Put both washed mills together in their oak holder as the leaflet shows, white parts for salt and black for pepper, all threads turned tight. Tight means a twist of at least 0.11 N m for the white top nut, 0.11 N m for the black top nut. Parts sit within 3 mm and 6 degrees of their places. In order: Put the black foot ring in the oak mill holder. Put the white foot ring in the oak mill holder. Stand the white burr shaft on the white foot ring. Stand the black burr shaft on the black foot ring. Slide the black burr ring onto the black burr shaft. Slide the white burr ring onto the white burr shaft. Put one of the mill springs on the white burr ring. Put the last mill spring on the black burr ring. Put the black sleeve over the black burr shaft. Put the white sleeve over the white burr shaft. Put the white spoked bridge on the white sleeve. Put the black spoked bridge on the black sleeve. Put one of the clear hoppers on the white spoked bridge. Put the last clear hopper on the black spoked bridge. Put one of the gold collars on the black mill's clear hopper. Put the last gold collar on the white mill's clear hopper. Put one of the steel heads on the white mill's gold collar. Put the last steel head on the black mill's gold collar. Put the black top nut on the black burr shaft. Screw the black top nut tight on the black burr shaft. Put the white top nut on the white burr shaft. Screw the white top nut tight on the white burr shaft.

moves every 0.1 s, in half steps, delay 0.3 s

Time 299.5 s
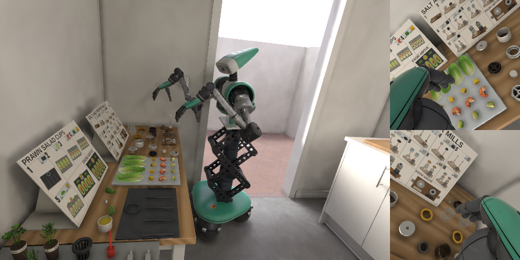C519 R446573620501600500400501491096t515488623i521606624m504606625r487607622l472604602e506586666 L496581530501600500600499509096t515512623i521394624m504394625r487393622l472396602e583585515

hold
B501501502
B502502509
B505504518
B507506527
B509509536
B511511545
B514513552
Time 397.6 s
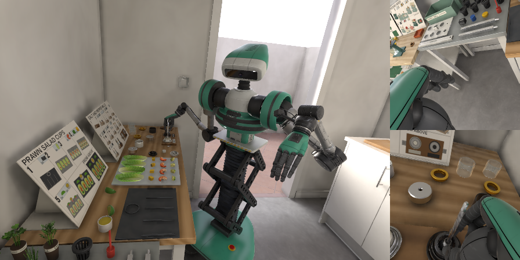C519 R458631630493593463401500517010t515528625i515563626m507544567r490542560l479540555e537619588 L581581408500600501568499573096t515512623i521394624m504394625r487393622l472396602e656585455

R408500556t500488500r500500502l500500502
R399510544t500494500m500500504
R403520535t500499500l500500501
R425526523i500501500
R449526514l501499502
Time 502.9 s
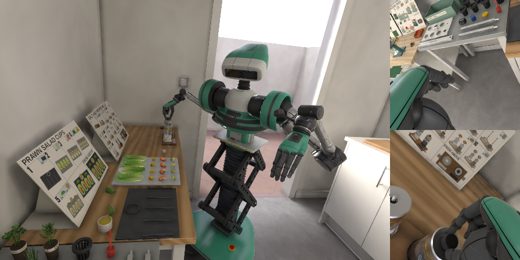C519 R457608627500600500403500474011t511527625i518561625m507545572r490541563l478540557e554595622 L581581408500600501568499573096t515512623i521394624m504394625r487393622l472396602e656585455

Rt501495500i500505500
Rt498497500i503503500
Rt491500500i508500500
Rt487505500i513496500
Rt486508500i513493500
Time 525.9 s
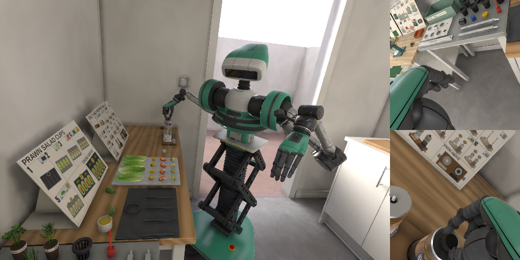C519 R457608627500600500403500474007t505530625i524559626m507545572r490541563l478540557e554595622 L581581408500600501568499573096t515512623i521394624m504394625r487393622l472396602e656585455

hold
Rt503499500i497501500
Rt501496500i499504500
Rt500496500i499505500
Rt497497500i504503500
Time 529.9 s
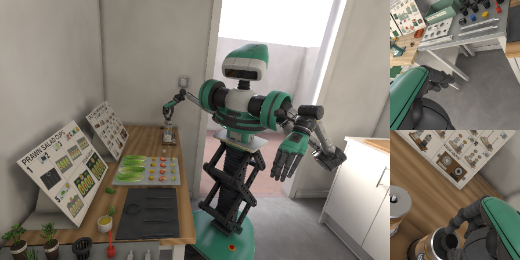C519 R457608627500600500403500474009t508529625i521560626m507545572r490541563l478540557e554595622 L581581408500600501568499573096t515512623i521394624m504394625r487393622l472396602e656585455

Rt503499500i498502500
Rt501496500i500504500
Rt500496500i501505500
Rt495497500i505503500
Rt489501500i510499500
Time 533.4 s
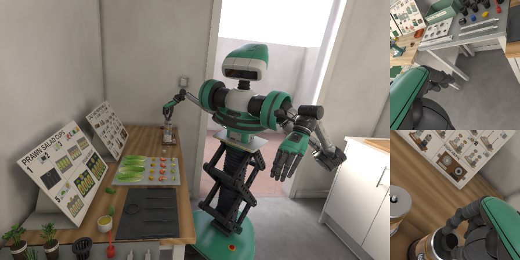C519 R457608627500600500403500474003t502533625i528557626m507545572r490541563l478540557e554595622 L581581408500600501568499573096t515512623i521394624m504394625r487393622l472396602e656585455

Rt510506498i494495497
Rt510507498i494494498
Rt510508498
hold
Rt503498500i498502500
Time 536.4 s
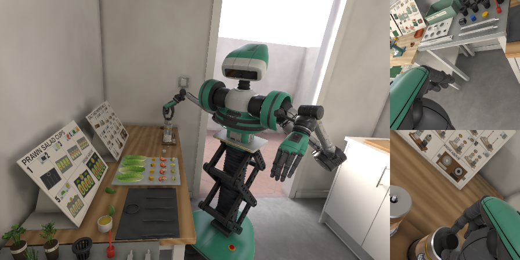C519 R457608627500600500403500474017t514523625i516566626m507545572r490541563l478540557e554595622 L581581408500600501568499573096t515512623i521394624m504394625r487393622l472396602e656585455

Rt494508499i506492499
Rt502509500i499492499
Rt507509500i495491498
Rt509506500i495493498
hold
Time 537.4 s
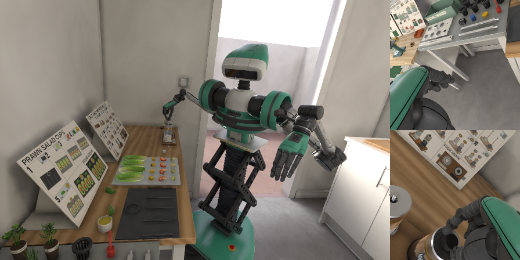C519 R457608627500600500403500474004t502532625i526557626m507545572r490541563l478540557e554595622 L581581408500600501568499573096t515512623i521394624m504394625r487393622l472396602e656585455

Rt511507499i494495498
Rt510508498
Rt507508498
Rt506505499i499496499
Rt505498500i499503500
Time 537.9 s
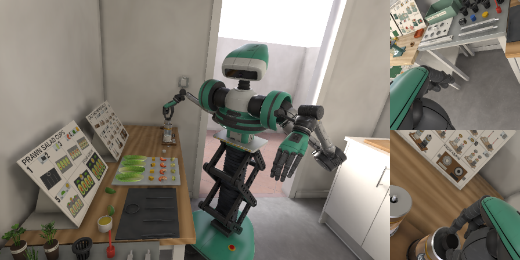C519 R457608627500600500403500474011t509528625i518561626m507545572r490541563l478540557e554595622 L581581408500600501568499573096t515512623i521394624m504394625r487393622l472396602e656585455

Rt504495500i499506500
hold
hold
hold
hold
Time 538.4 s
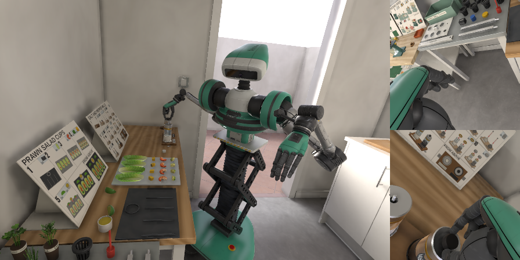C519 R457608627500600500403500474017t514523625i516566626m507545572r490541563l478540557e554595622 L581581408500600501568499573096t515512623i521394624m504394625r487393622l472396602e656585455

hold
Rt501502500i500502500m500499501r500499501l500500501
R500500500m499499503r499500502
Rm499500502l500500501
Rt500499500i500503500m500500502r500500502
Rt500491502i500511502m499501513
Rt500481502i501520502m499516537r500499501l501500501
Rt501471499i506524500m499539547
Rt501476497i505519498m500561535l501499501
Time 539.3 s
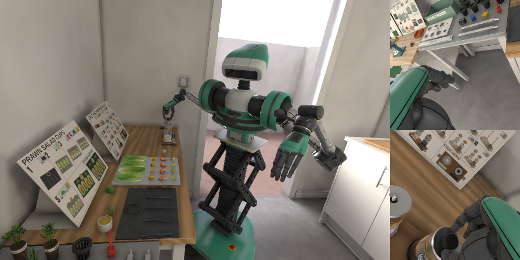C519 R457608627500600500403500474019t515524625i516570626m506544575r490541566l478540559e554595622 L581581408500600501568499573096t515512623i521394624m504394625r487393622l472396602e656585455

Rt500483497i506516497m501548515
Rt500491498
Rt500495499i502506498m501507499
Rt500502501i501500500m501501500
R500500500500494500500t500509501i501493501m500494500
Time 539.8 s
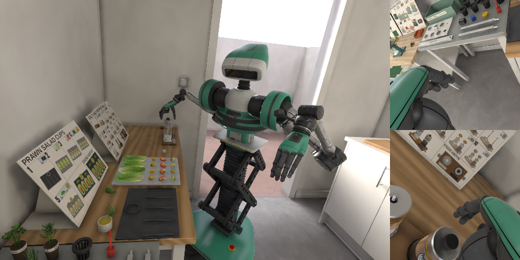C519 R457608627500600500403500474096t515491624i522602626m505603626r490540567l479539560e554595622 L581581408500600501568499573096t515512623i521394624m504394625r487393622l472396602e656585455

R500500500500486500500t500511501i500488501m500488500
R500498500500476500500t500512500i500487500
R500498500500468500500i500490499m500489499
R500500503500464500500t500504499i500490500m500488500
R500500503500462500500t500503498i500488500m500488500
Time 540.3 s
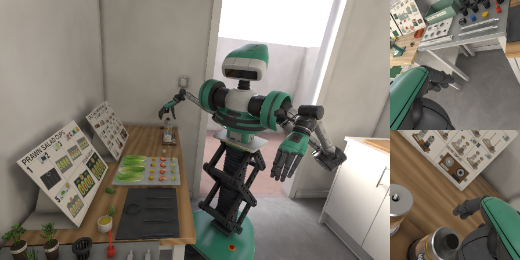C519 R457608627500600500405500469089t515495624i524597626m506600626r490540567l479539560e554595622 L581581408500600501568499573096t515512623i521394624m504394625r487393622l472396602e656585455

R500500500500460500500t500508499i500488500m500488500
R500500500500460500500t500511500i500489500m500488500
R500500500500462500500t500512500i500495500m500493500
R500498500500462500500t500511500i500496500m500495500
R500498500501462498500t500501500m500499500
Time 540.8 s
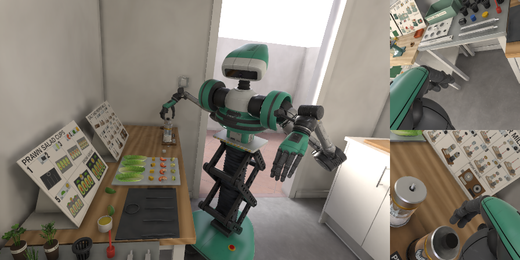C519 R457608628500600500422500437055t515509624i524577625m506579625r490540567l479539560e548591627 L581581408500600501568499573096t515512623i521394624m504394625r487393622l472396602e656585455

R500500503501462498500t500504499i500495499m500496499r500500497l500501498
R500500503500460500500t500503500i500499500m500498500r500500499l500501500
R500500500500460500500t500503500i500499500m500499500l500500501
R500500500500462500500t500506500i500498500m500498500r500500499l500500499
R500500500500462500500t500499500i500501500m501500500r500500501l500499500
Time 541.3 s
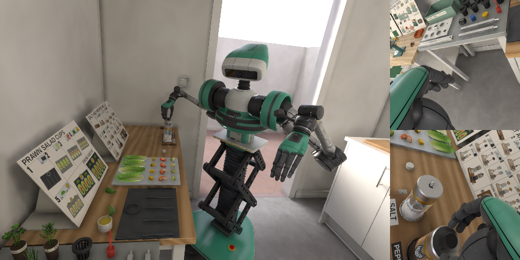C519 R457608628500600500450500414037t515519624i524570625m506572625r490540565l479539559e541588632 L581581408500600501568499573096t515512623i521394624m504394625r487393622l472396602e656585455

R500498500500462500500t500504500i500499500m500498500r500500499l500500499
R500498500501460498500t500499500i500502500m500501500r500500501l500500501
R500500500501460498500
R502500501500462500500
R502498501500462500500e476480512
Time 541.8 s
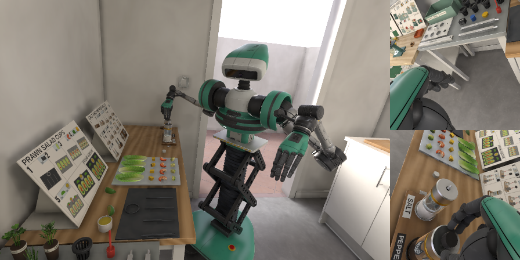C519 R457608628500600500484500401032t515523624i524570625m506570625r490540565l478539559e533584635 L581581408500600501568499573096t515512623i521394624m504394625r487393622l472396602e656585455

R500498500500462500500e482468517
R500500500500468500500l501500500e485466516
R500500500500476500500
R500500500500486500500
R500500500500494500500
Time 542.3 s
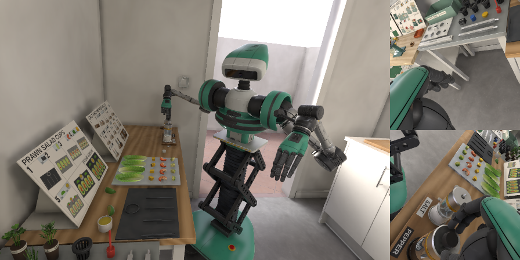C519 R458608628500600500519500402034t515522624i524571625m506571625r490540566l478539559e527578639 L581581408500600501568499573096t515512623i521394624m504394625r487393622l472396602e656585455

hold
hold
R499498502t500502500i500498500m500497500
Rt500508500i500492500m500492500
Rt500511500i500489500m500489500
Rt500510500i500490500m500493500
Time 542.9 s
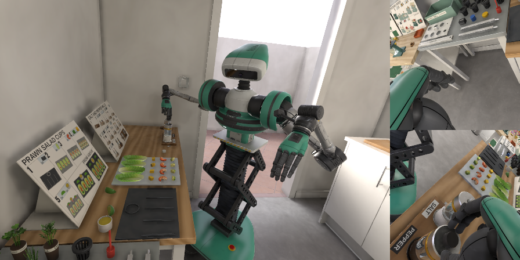C519 R458608628500600500528500404034t515522624i524571625m506571625r490540566l479539559e526577639 L581581408500600501568499573096t515512623i521394624m504394625r487393622l472396602e656585455

Rt500505499i499498499m500498499
R500500503t502516494i498494497m499494496r500500497l500500498
Rt503528487i498488494m499488493
Rt503528487i498486494m499486493r500500497l501500497
Rt504528488i498483494m500484493r500500497
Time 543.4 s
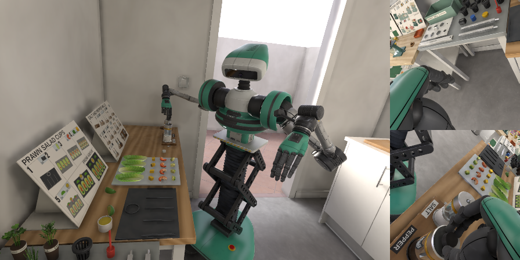C519 R457607628500600500528500404019t515529625i524563626m506564626r490540566l479539559e526577639 L581581408500600501568499573096t515512623i521394624m504394625r487393622l472396602e656585455

Rl501501498
Rr500500497l500500498
Rr500500497l500500498
hold
Rr500501497l500501498
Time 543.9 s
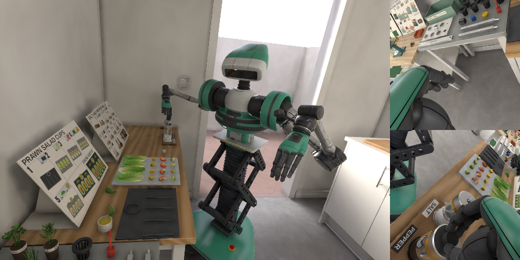C519 R457608628500600500528500404016t515532623i525563625m506563624r490540561l479540555e526577639 L581581408500600501568499573096t515512623i521394624m504394625r487393622l472396602e656585455

hold
hold
R500500500500506500500r500501499l500501498
R502504501500518500500
R502506501500532500500
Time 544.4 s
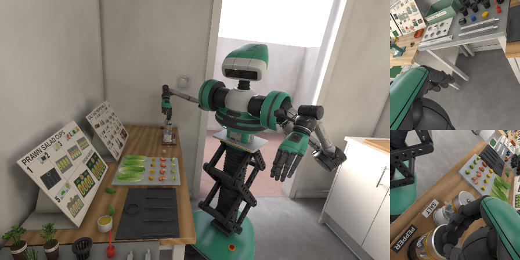C519 R457608628500600500528500404016t515532623i525563625m506563624r490541557l478541553e526577639 L581581408500600501568499573096t515512623i521394624m504394625r487393622l472396602e656585455

R502506501500546500500t505529488r499502499
R502506501500546500500
R500506503500534500500
R500506503500524500500
R499508502500520500500
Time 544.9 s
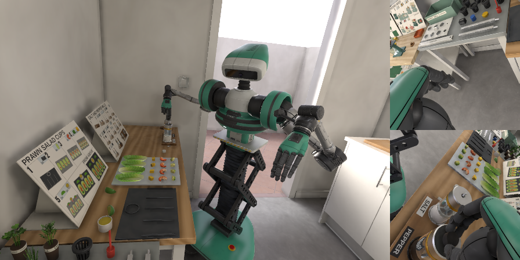C519 R458608628500600500502500400016t514532623i525562625m507564624r490542556l478542551e532580637 L582581408500600501568499573096t515512623i521394624m504394625r487393622l472396602e656585455

R502508501500520500500t508529488
R500506503501520498500
R500506503501528498500
R500508503500542500500
R502506501500554500500
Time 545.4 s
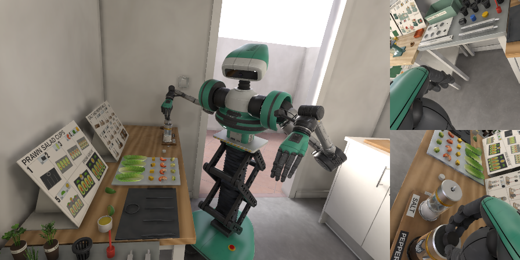C519 R458608628499600500481500402016t513532623i525562624m507564624r490543556l478542551e536583636 L582581408500600501568499573096t515512623i521394624m504394625r487393622l472396602e656585455

R502506501500558500500t509529487
R502508501500550500500
R500508503500534500500
R500508503500524500500
R500508503500520500500
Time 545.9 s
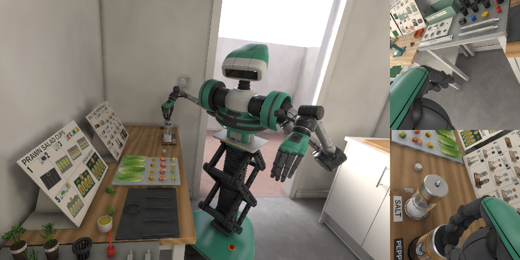C519 R458608628500600500443500418016t513532623i525562624m507564624r490543556l478542551e546587631 L582581408500600501568499573096t515512623i521394624m504394625r487393622l472396602e656585455

R500506503501520498500
R500506503501520498500
R500508503498520499500
R500508503500520500500
R500508503501520498500
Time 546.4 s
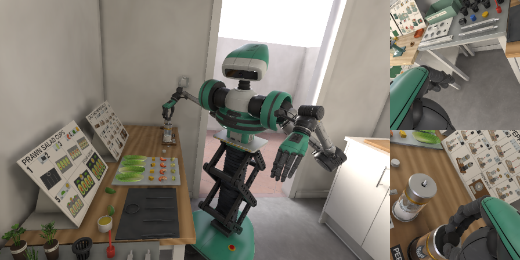C519 R458608628500600501428500431015t516532623i525561624m506564624r490543556l478542551e550588629 L582581408500600501568499573096t515512623i521394624m504394625r487393622l472396602e656585455

R500508503501520498500
R499508504501520498500
R499508504500522500500
R500508503498522499500
R500508503500520497500t508529488i496486495m499482493
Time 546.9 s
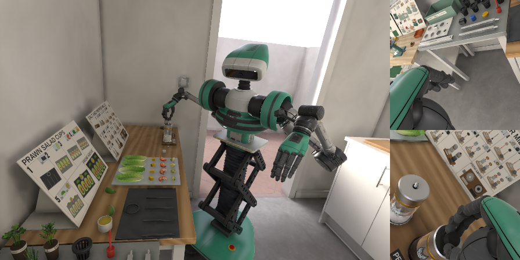C519 R458608628500600500418500443015t515533623i525561624m507564625r490543556l478542551e552589627 L582581408500600501568499573096t515512623i521394624m504394625r487393622l472396602e656585455

R499508504501520498500
R500508503501520498500
R500508503501520498500
R500508503500520500500t510529487
R500508503500528500500
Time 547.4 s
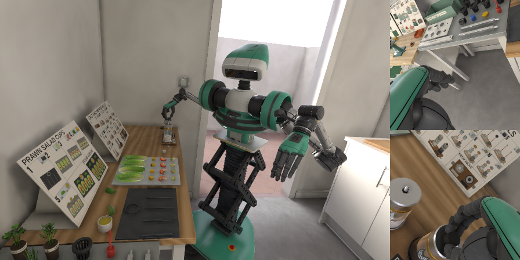C519 R458608628499600500408500460016t514532623i525561624m507564625r490543556l478542551e556591625 L582581408500600501568499573096t515512623i521394624m504394625r487393622l472396602e656585455

R500508503500544497500
R500508503500546497500
R502508501500534500500
R503506502500524500500
R502508504501522498500
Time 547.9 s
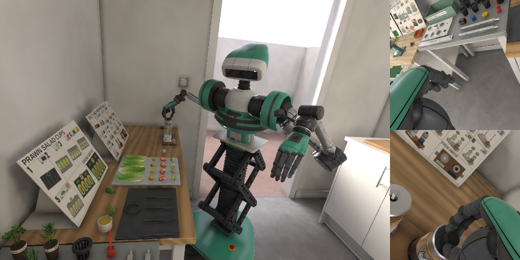C519 R458608628500600500402500482016t516532623i525562625m507563625r490543556l478542551e558592622 L582581408500600501568499573096t515512623i521394624m504394625r487393622l472396602e656585455

R500508503501520498500
R502508501500520497500
R502508501500528497500
R502508501500544497500
R502508501500548500500
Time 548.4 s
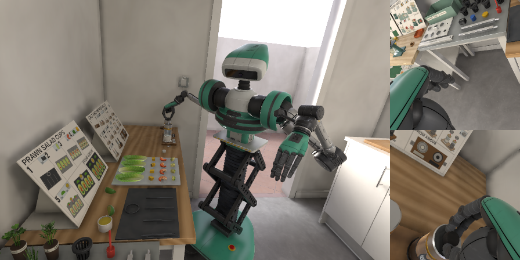C519 R458608628499600500400499507016t516532623i525562625m507563625r490543556l478542551e559594620 L582581408500600501568499573096t515512623i521394624m504394625r487393622l472396602e656585455

R502508501500540500500
R503508502500528497500
hold
hold
R499500502500500500500
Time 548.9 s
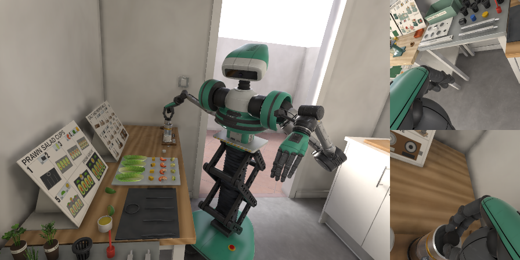C519 R458609628499600500408499540016t516532623i525562625m507563625r490543556l478542551e558596618 L582581407500600501568499573096t515512623i521394624m504394625r487393622l472396602e656585455

hold
hold
R502502501
hold
Rt507526490i497487495m499486493
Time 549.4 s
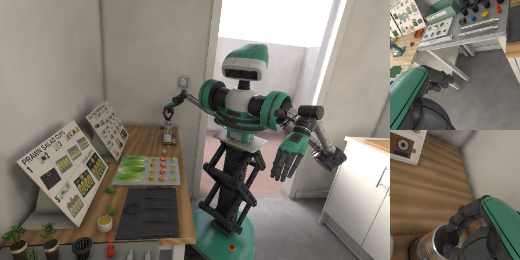C519 R458608628499600500409499542016t516532623i525562625m507563625r490543556l478542551e557596618 L581581408500600501568499573096t515512623i521394624m504394625r487393622l472396602e656585455

Rt503511497i498494499m499494498
R502500501t500499500i500501500m500501500
Ri500501500
R500500503t501498500i500502500m500501500
R499498502t501498500i500502500m500501500
R500494500t501495500i500504500m500504500
R500490500t500491500i499508500m500507500r500499502l500499501
R500486500t500493501i499506500r500498506l501498505
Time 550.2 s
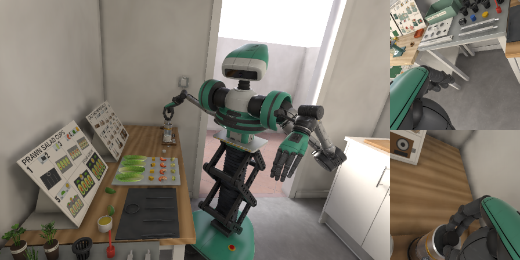C519 R458608628499600500409499542021t515529624i525564625m507565625r490543556l478542551e557596618 L581581408500600501568499573096t515512623i521394624m504394625r487393622l472396602e656585455

R500478500i499504500r500499505
R500466500r501497504l501498504
R500472500r501498503l500499504
Rr500499503l500500504
Rr500500502
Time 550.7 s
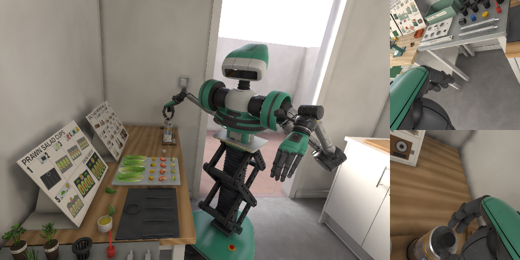C519 R458605628499600500410499543036t515521624i524572625m507572625r490541561l479540555e556596620 L581581408500600501568499573096t515512623i521394624m504394625r487393622l472396602e656585455

Rr500500502
Rr500501502
hold
Ri500501500
Rt500495501i499508502m499492496
Rt499483502i496520502m498481482
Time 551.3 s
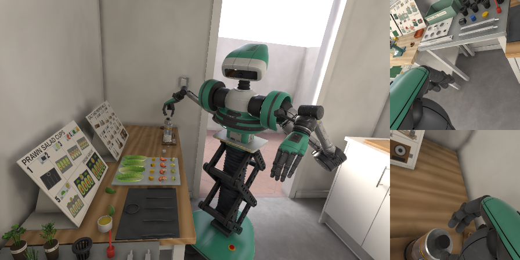C519 R458602628499600500410499543037t515521625i524572625m507572626r490540566l478539560e555595621 L581581408500600501568499573096t515512623i521394624m504394625r487393622l472396602e656585455

Rt500473500i494525500m499473464
Rt500473497i493524496m501480456
hold
Rm501498488
Rm500500496
hold
